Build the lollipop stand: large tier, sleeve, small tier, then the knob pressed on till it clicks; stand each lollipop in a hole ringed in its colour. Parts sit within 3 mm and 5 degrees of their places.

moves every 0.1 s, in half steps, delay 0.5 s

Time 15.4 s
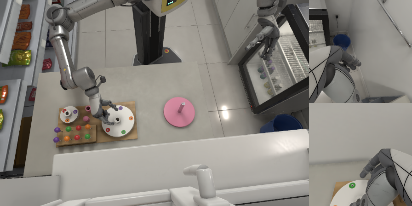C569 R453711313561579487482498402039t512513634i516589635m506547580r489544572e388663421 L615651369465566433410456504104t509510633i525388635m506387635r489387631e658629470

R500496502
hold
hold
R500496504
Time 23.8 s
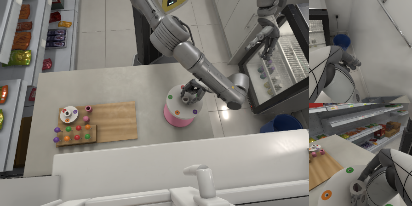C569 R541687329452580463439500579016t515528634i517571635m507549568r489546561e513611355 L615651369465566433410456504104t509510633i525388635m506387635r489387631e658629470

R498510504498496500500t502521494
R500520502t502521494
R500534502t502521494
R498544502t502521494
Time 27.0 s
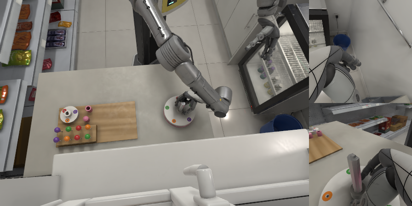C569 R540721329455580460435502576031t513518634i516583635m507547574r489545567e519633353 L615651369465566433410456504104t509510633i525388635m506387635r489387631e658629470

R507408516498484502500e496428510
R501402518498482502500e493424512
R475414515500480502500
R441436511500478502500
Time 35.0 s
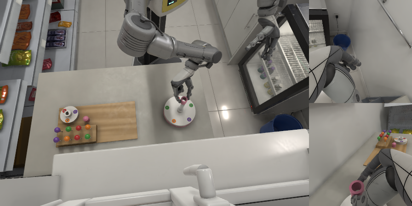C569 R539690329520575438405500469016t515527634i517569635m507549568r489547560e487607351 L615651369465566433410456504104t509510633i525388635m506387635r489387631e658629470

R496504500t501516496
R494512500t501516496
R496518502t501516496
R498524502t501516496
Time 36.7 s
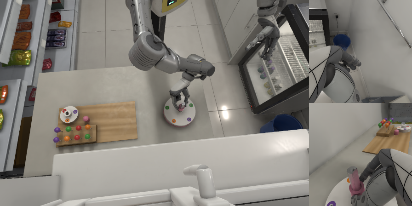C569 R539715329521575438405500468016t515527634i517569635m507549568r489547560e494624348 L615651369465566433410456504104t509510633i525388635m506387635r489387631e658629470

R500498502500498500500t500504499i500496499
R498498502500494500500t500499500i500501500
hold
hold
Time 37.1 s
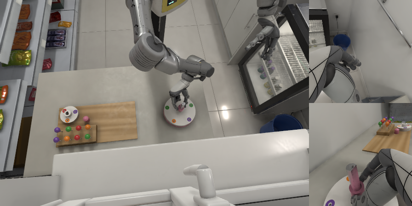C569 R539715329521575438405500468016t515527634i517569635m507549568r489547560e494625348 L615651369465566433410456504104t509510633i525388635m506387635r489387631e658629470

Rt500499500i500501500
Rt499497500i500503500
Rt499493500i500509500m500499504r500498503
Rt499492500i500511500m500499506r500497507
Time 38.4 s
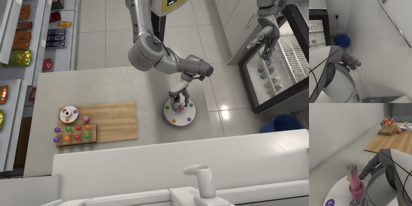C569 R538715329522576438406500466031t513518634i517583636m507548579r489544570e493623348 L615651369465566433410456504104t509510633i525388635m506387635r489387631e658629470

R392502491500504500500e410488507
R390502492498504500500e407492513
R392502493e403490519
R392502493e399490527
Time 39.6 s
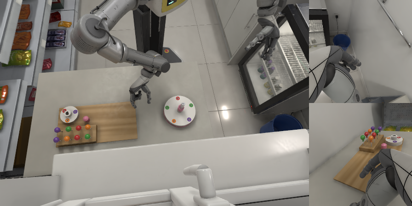C569 R481711330521574436405500469039t512513634i516588636m507547580r489544571e438613361 L615651369465566433410456504104t509510633i525388635m506387635r489387631e658629470

R394498493
R394500495498502500500
R392500495
R392502493500504500500
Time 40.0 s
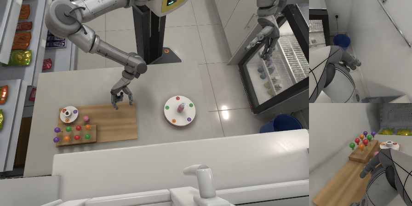C569 R457712328520574435404500470039t512513634i516588636m507547580r489544571e415613379 L614651369465566433410456504104t509510633i525388635m506387635r489387631e658629470

R392502493
R394500493498502502500e480494543
R394498495498502502500e471512557
R394498495498504500500e467528564
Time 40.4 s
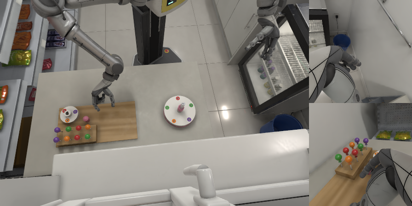C569 R434712326520573434404500471039t512513634i516588636m507547580r489544571e403610397 L615651369465566433410456504104t509510633i525388635m506387635r489387631e658629470

R400500495e473528555
R410502495e482526537
R438510497e485532527
R468518498498502500500e487540519
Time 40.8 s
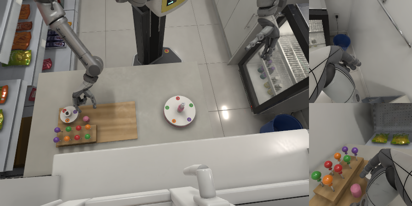C569 R410713324519573434404500473039t512513634i516588636m507547580r489544571e397609409 L615651369465566433410456504104t509510633i525388635m506387635r489387631e658629470

R488512501e492534510
Re498512500
hold
hold
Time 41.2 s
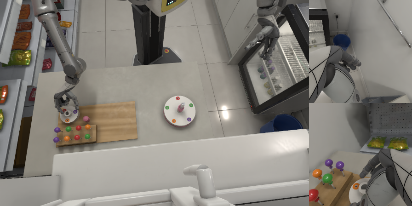C569 R389714322518572433403500474039t512513634i516588636m507547580r489544571e392615419 L614651369465566433410456504104t509510633i525388635m506387635r489387631e658629470

R502514502t500501500i500498500e491538516
R502530502t501505500i500495500e486568531
R502530502t501504500e486578533
R502522502i500495500e490566536
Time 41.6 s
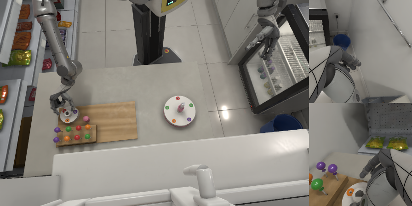C569 R386717322517572432403500475039t512513634i516588636m507547580r489544571e391619421 L615651369465566433410456504104t509510633i525388635m506387635r489387631e658629470

R504512504t500502500i500495500e497540518
Ri500494500e500518506
Rt501503500i500494500
Rt501504500i500494500
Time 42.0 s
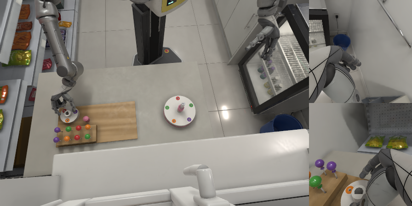C569 R387721322517572432403500475034t513515634i516585636m507547580r489544571e389631427 L615651369465566433410456504104t509510633i525388635m506387635r489387631e658630470

Rt501504500i500494500
Rt501504500i500494500
Rt501504500i500500499
Rt501504500
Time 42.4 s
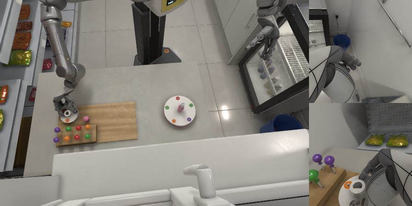C569 R387724322517572432403500475029t513518634i516578636m507547580r489544571e388636430 L615651369465566433410456504104t509510633i525388635m506387635r489387631e658629470

Rt501504500i500502500
Rt501504500i500502500
Rt501504500
Rt500501500i500499500
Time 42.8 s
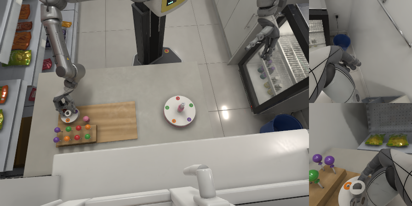C569 R387724322517572432403500475020t514523634i517572636m507547580r489544571e388636430 L615651369465566433410456504104t509510633i525388635m506387635r489387631e658629470

R500494502t500506499i500492499m500500499r500500499
R500476502500496500500t501513497i502485497m500500497r500500497e501468488
R504458502500494500500t501518495i502482495m500500496e503442480
R522450503500488500500t501518495r500500497e507428478
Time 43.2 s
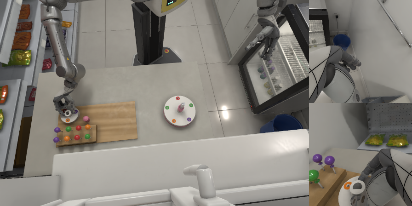C569 R387724322517572432403500475018t515527634i517575635m507547580r489544571e388636430 L615651369465566433410456504104t509510633i525388635m506387635r489387631e658629470

R546448504500482500500t501519495i502483495m500500497r500500497e506440490
R572456506500480500500t501518495m500500497r500500497e504464500
R590464507500480500500t501518495m500500497r500500497e504476498
R598468505498478500500t501518495m500500497r500501497e502488498
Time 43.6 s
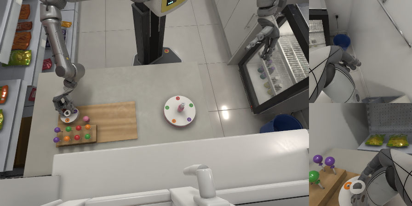C569 R387721322518572433404500473015t515528634i517573635m507547578r489544569e389629429 L614651369465566433410456504104t509510633i525388635m506387635r489387631e658629470

R600468505498476500500t501518495i502482495m500500497r500501497
R600468505500476500500t501518495m500500497r500501497
R600470507500478498500t501518495m500501497r500501498
R600468505500478498500t501518495
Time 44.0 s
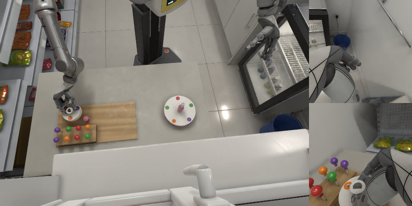C569 R399711323527572436408500461015t515529634i517573635m507547574r489544565e390620428 L615651369465566433410456504104t509510633i525388635m506387635r489387631e658629470

R600468505500476500500t501518495m500501499r500502499e507494476
R602470507500476500500t501518495m500501499
R602472507498476498500t501518495
R600472505498476498500t501518495
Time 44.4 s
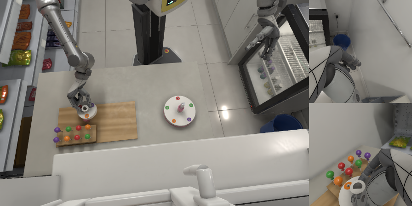C569 R421705323537572441416499446015t515529634i516572635m507547570r489545561e391617426 L615651369465566433410456504104t509510633i525388635m506387635r489387631e658629470

R602472505500476498500t501518495
R602474505500478500500t500518495
R602476505500478500500t500518495i503482495e521498441
R602476505500476498500t500518495e523498441
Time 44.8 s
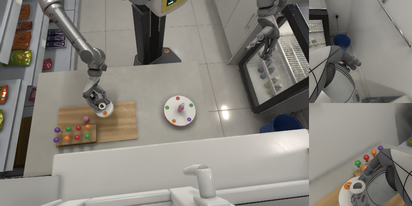C569 R444698324546572449426500433015t515529634i516572635m507548568r489547560e392615421 L615651369465566433410456504104t509510633i525388635m506387635r489387631e658629470

R602476507500476498500t500518495e531492435
R602478507500478500500t500518495e538490430
R604478505500478500500t500518495
R604478505498478500500t500518495
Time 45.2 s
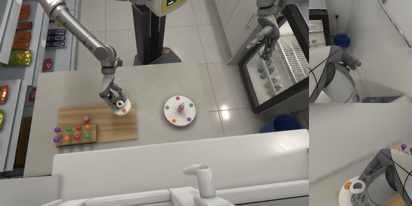C569 R467693325554572457438500421016t515529634i516572635m507549568r489547560e396614410 L615651369465566433410456504104t509510633i525388635m506387635r489387631e658629470

R604480505500478500500t500518495
R604480505500476498500t500518495
R604480505500476498500t500518495
R602480507500478500500t500518495
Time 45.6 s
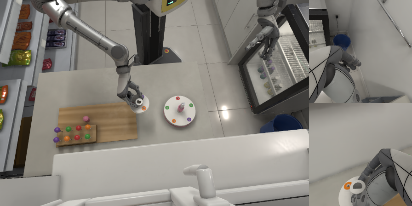C569 R490689326561572467453500412016t515529634i516572635m507549568r489547560e403612395 L615651369465566433410456504104t509510633i525388635m506387635r489387631e658629470

R602482505498478500500t500518495e575480438
R592490505498478498500t500518495
R576498504500478498500t500518495
R546516504500484500500t500518495
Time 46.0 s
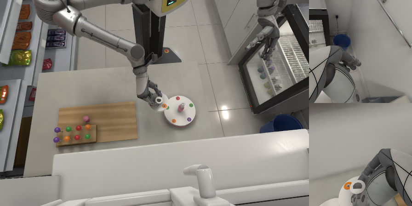C569 R513685327566572478469500405016t515529634i516572635m507549568r489547560e416608380 L615651369465566433410456504104t509510633i525388635m506387635r489387631e658629470

R518526503500490500500t500518495
R502520502t500518495
Rt500518495
Rt500518495
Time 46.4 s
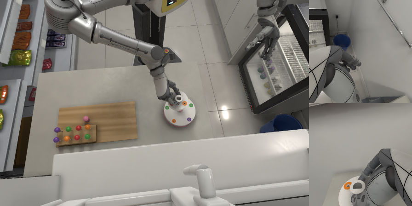C569 R535683328569572490485500401016t515529634i516572635m507549568r489547560e430605369 L615651369465566433410456504104t509510633i525388635m506387635r489387631e658629470

Rt499518495
R500498504498500500500t499518495
R500504504496500498500t499518495
R498508504496502498500t499518495
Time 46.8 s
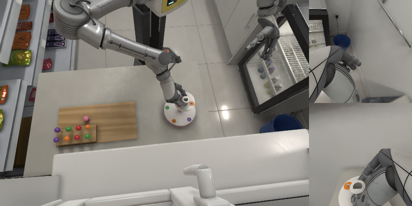C569 R539687328569572494492500400016t515529634i516572635m507549568r489547560e433606366 L614651369465566433410456504104t509510633i525388635m506387635r489387631e658629470

R498516504t499518495
R500524504t499518495
R502532504t499518495
R500540504t499518495
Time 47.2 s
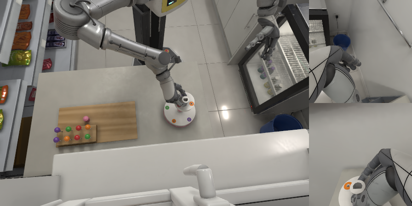C569 R539687328569572494492499400016t515529634i516572635m507549568r489547560e433607366 L615651369465566433410456504104t509510633i525388635m506387635r489387631e658629470

R500544504t499518495
R500544504t499518495
R500534504t499518495e507532486
R500522502t499518495e498534492
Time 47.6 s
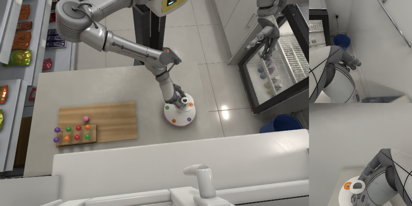C569 R539692328570571492491498400016t515529634i516572635m507549568r489547560e436609364 L615651369465566433410456504104t509510633i525388635m506387635r489387631e658629470

R500510502t499517495e496524496
Rt499518495e504510496
Rt499518495
Rt499518495
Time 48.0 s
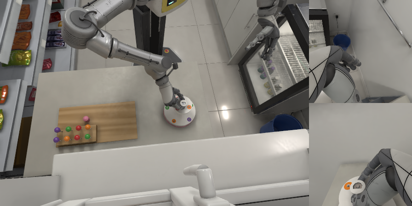C569 R539702328570571492491498400016t515529634i516572635m507549568r489547560e438615361 L615651369465566433410456504104t509510633i525388635m506387635r489387631e658629470

Rt499513497i502486497
Rt500504499i501495499
R500496504t500499500i500501500
hold
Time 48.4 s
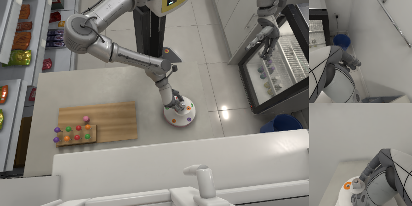C569 R539704328570571492491498400016t515529634i516572635m507549568r489547560e437617360 L615651369465566433410456504104t509510633i525388635m506387635r489387631e658629470

R500494502
Rt500499500i500501500
R500494504t500497500i500503500
R500494504t499493500i500507500m500499504r500498503
